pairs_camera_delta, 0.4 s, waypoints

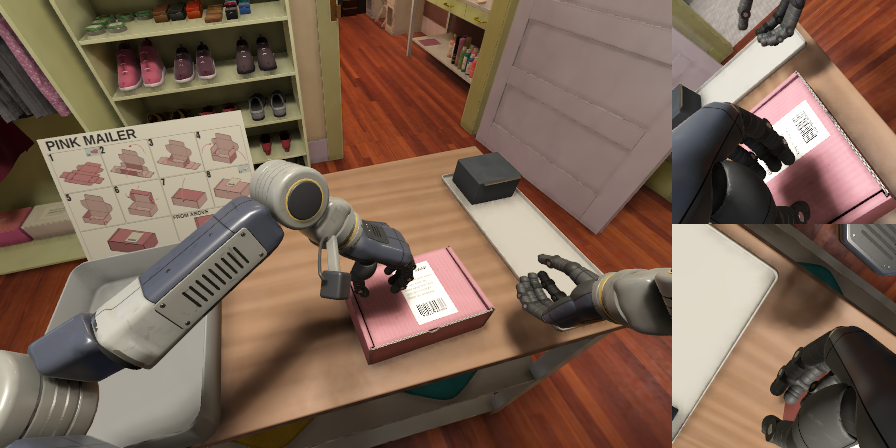R 338 75 501, -10 -45 89, 11 88 46, 18, tips 15 30 125, 21 63 126, 4 64 126, -13 64 121, -28 66 109. L 69 100 486, 3 69 72, -97 18 -13, 34, tips 15 -22 125, 21 -70 125, 4 -72 126, -13 -71 122, -28 -72 109. Base. Camera 584, -5 -68 -73

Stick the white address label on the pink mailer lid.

R: position x=+0 y=+1 z=+0 rotation rx=-0.1 ry=+0.0 rz=+0.0 grip=-1 thumb thumb_x=+0 thumb_y=+0 thumb_z=+0 index index_x=+0 index_y=+0 index_z=+0 middle middle_x=+0 middle_y=+0 middle_z=+0 ring ring_x=+0 ring_y=+0 ring_z=+0 little little_x=+0 little_y=+0 little_z=+0 | L: position x=+76 y=+15 z=+13 rotation rx=+0.1 ry=-2.0 rz=-2.7 grip=-11 thumb thumb_x=+0 thumb_y=-4 thumb_z=+0 index index_x=+0 index_y=+3 index_z=+0 middle middle_x=+0 middle_y=+3 middle_z=+0 ring ring_x=+0 ring_y=+1 ring_z=+0 little little_x=+0 little_y=+1 little_z=+0
